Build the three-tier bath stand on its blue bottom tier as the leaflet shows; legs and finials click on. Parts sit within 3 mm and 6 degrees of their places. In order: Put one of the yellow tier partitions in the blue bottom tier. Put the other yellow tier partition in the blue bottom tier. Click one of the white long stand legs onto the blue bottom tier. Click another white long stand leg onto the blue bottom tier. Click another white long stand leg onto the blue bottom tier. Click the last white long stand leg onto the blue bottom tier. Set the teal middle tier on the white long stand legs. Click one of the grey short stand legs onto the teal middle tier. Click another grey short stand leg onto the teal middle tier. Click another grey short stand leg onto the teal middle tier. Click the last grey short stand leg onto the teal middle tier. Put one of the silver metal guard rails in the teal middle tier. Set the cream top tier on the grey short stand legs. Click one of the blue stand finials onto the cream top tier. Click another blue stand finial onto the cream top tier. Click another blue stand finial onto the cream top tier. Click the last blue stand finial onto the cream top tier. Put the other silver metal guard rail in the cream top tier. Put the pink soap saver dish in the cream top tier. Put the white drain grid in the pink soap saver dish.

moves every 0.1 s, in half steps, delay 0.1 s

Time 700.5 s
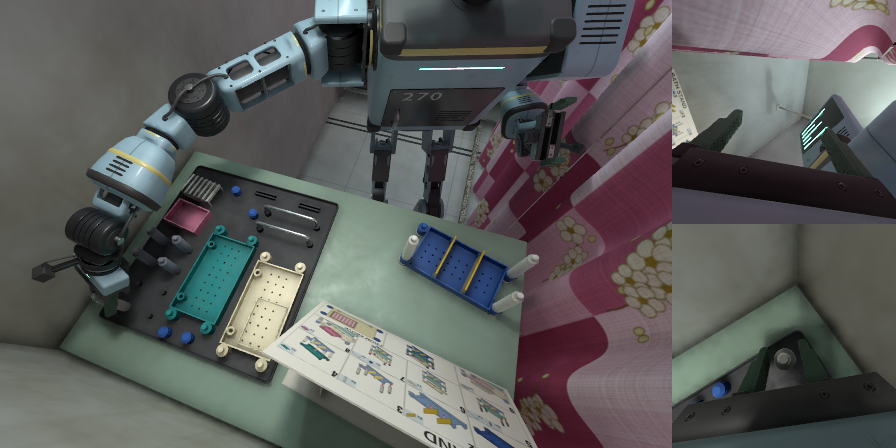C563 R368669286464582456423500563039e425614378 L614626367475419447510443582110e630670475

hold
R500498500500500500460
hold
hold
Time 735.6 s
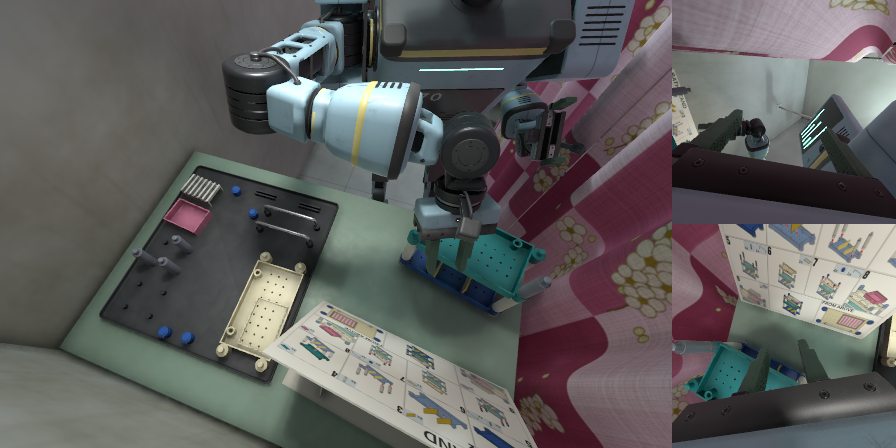C563 R536629296503588453400500493039e462582349 L614626367475419447510443582110e630670475

R395522521500508500500e414518544
R395520521498508501500e417520549
R395522521498510501500e421522554
R395524521498510501500e423526560
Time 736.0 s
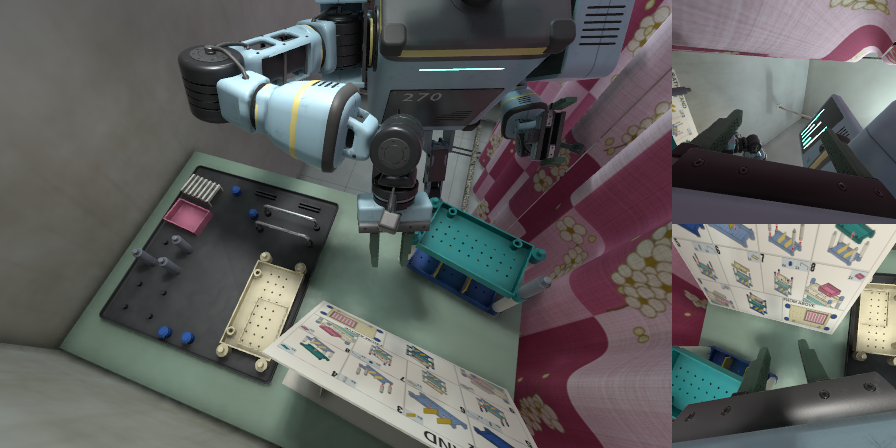C563 R513634300500588452400500500039e443586360 L614626367475419447510443582110e630670475

R395522521498508501500e424526568
R395522521498508501500
R393522521498510501500
R393522521498510501500
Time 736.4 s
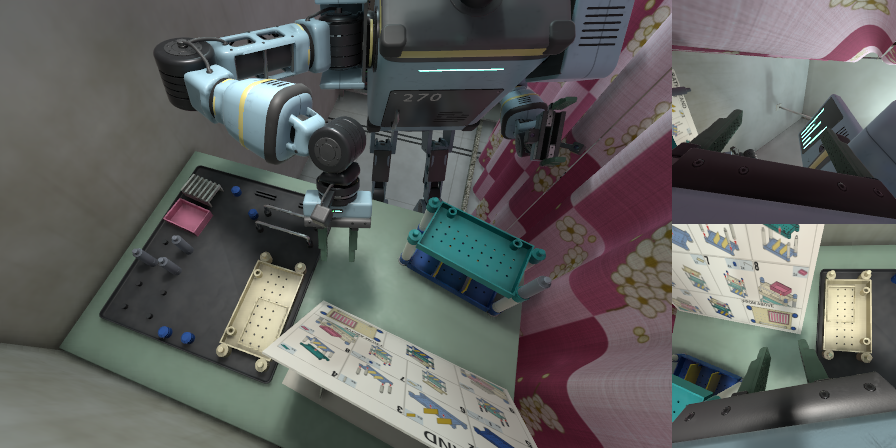C563 R490639304497587450400500506039e428593376 L614626367475419447510443582110e630670475

R395522521498510501500
R395524521498508501500
R395524521496508501500
R393522521496510501500
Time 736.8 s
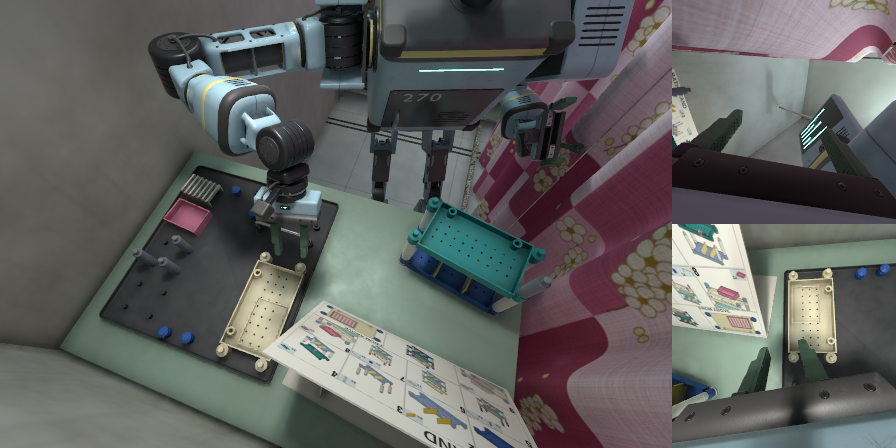C563 R467643308493585448401500513039e418601393 L614626367475419447510443582110e630670475

R395520521498510501500
R395522521498508501500
R395522521498508501500
R393522521496510501500
